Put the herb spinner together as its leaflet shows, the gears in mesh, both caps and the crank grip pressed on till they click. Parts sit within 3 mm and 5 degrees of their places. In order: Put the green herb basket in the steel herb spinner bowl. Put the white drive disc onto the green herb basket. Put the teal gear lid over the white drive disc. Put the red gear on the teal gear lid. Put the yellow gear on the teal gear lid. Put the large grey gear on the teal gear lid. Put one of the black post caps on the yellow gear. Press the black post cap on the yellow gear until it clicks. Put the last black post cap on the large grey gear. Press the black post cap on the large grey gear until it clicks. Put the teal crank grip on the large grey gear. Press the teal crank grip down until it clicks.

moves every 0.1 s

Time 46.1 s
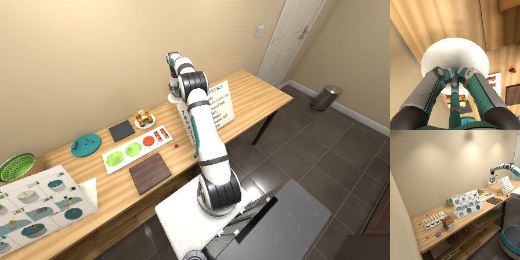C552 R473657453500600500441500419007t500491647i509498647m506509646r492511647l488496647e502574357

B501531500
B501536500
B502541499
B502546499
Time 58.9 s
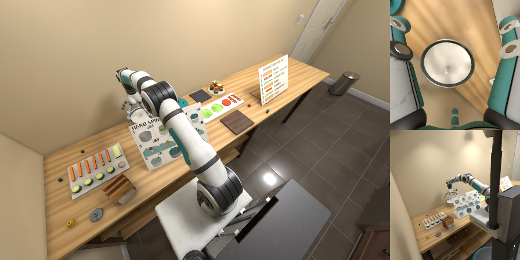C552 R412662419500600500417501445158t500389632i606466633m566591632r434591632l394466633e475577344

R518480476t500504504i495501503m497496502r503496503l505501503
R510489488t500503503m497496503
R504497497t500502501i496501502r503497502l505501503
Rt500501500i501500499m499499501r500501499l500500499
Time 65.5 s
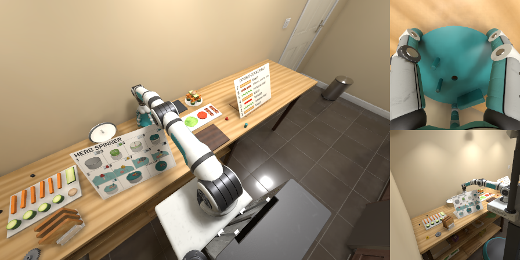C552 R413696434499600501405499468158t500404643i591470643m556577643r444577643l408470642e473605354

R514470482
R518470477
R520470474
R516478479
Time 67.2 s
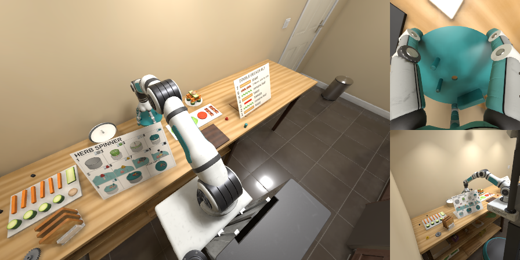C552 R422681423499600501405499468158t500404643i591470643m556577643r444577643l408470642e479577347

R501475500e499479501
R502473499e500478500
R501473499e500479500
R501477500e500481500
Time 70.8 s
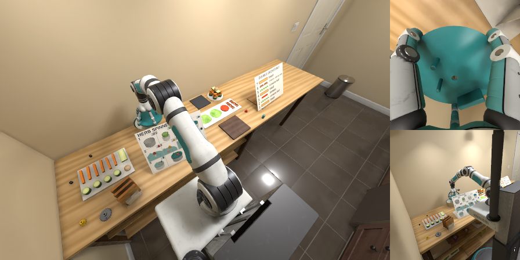C552 R422681423499600501405499468158t500404642i591470643m556577643r444577643l408470642e478577347

R488500505500492500500
R479502508500487500500
R473505511500483500500i474510508m485479507r516478508l525510508
R474510510500483501500
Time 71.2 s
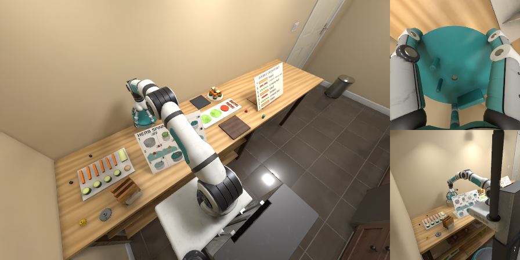C552 R412683426499600501413500451158t500404642i591470643m556577643r444577643l408470642e473589349

R479513508500487501500
R489511504501493501500
R497510501501497500500
R501505500
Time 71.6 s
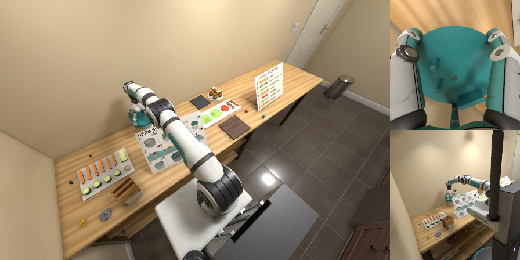C552 R406689428499600501420500439158t500404642i591470643m556577643r444577643l408470642e470601351

R502502500500500501500
R502500499
hold
hold
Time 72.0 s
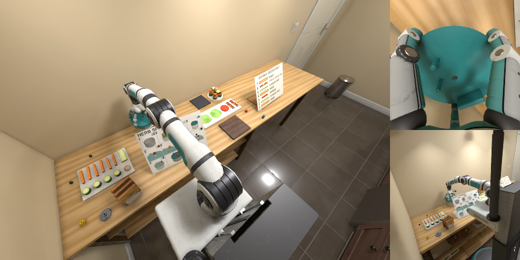C552 R406690428498600501420499439158t500404642i591470643m556577643r444577643l408470642e470601351

hold
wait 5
R502500500
R502502500
R501505499
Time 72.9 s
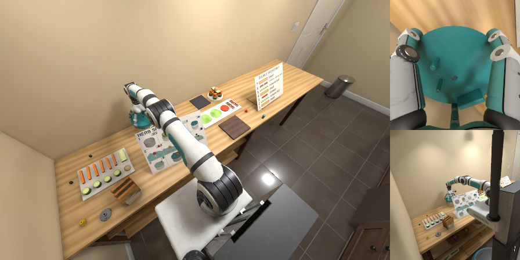C552 R406691429498600501420499439158t500404642i591470643m556577643r444577643l408470642e470602351

R501508499
R501510499
R502511499
R502511499499500501500
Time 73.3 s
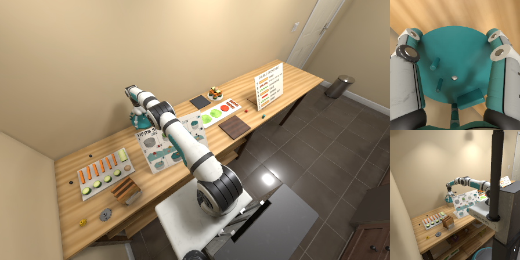C552 R406696428498600501420499439158t500404642i591470643m556577643r444577643l408470642e470605352

R502510499
R502508500t499514505i474509508m485480507r517478508
R502506499
R502503499
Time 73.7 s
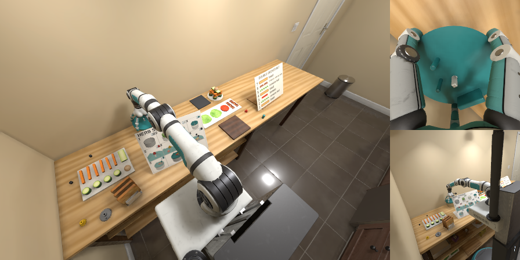C552 R406700428498600500420498439158t500404642i591470643m556577643r444577643l408470642e470609352

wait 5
R502500499
hold
R502500499
hold
hold
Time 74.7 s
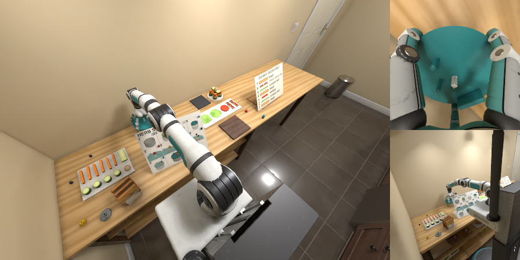C552 R406700429498600500420499439158t500403642i591470643m556577643r444577643l408470642e469609352

R502500499t499507503i487504505m493490505r508489505l512505505
Rt500500499i500500501m500500501r500500501l500500501
Ri501500500m500501500r500501500l499500500
Rt500499500
Rt500499500i500500499m500500499r500500499l500500499
Rr500500499
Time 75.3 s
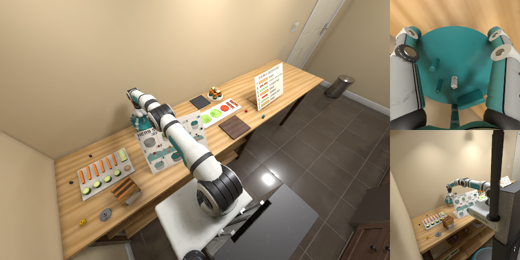C552 R406700428498600500420498439158t500401641i593469642m557579642r442579642l405469641e470609352

Rt500495496i504499496m503503496r497503496l496499496
R502497499t500492495i508498494m506507494r495507494l493498494
R502485500t500494496i507498495m505506495l493498495
R501473500r498504497l497499498
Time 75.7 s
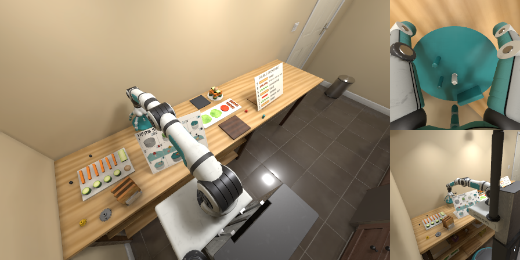C552 R406696429497600500420498439158t500394636i600467637m562585637r438585636l399467636e470607352

R502468499r500501500
R502470498
R502481499
hold
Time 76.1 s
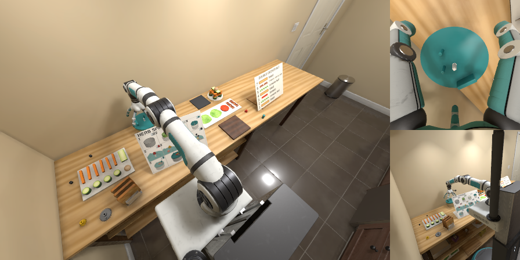C552 R406687429498600500420498439158t500394636i601467636m562585636r438585637l399467636e470600351

hold
hold
B500499500
B499493500
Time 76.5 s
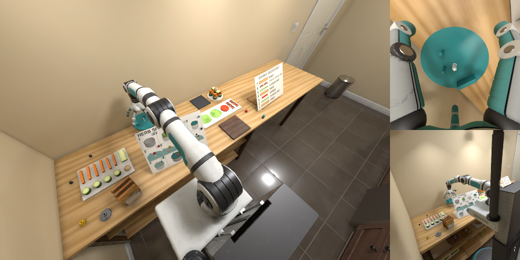C552 R406687429498600500420498439158t500394636i601467636m562585636r438585637l399467636e471600351

B496481500
B493468500
B491457500
B489449500
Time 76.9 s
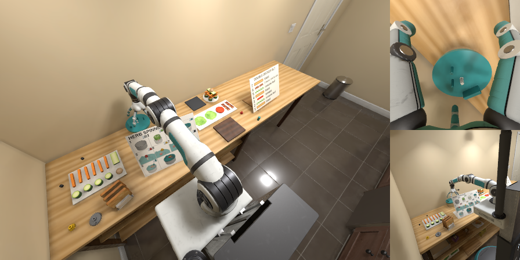C552 R407687429498600500420498439158t500394636i601467636m562585636r438585637l399467636e469600351

R501499499 B488444499
B488442499
B488443500
B489447500
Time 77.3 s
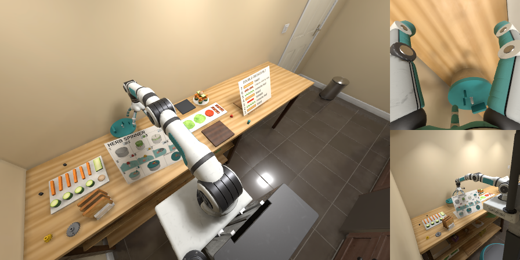C552 R406687428498600500420498439158t500394636i601467636m562585636r438585637l399467636e467601350

B491455500
B493465500
B495477499
B498490499
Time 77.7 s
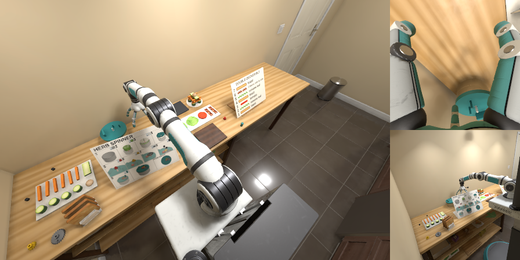C552 R405687428497600500420498439158t500394636i601467636m562585636r438585637l399467636e468601350

hold
hold
hold
hold
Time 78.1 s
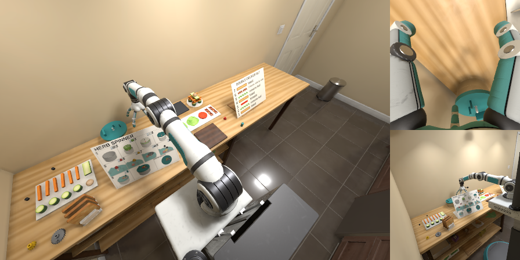C552 R406687429498600500420498439158t500394636i601467636m562585636r438585637l399467636e471601351

hold
hold
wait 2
Rt500502502i502500500m499499501r501499501l498499500
Rt500507506i506498498m496495505r504495505
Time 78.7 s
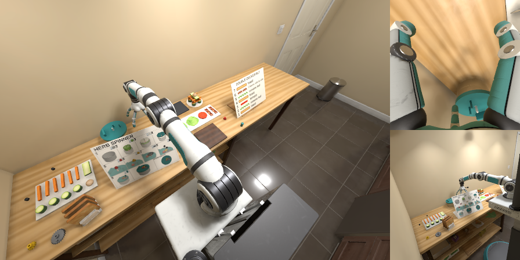C552 R406687428498600500420498439158t500394636i602467636m562585637r438585637l399467636e470601351

Rt500512508i508497496m493491508r507491507l492497496
Rt500513508i508497495m492489508r508489508l491497494
Rt500509505i505498496m494492506
Rt500505503i503499497
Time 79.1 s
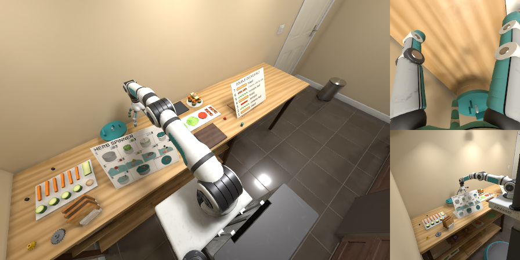C552 R406687428498600500420498439158t500408646i611464630m555575645r446575645l390464631e470601351

Rt500502501l498499498
Rm499499501l498500499
R502498499t500501500m499498501r502497501
R502492499t500505500m497495500r504495501
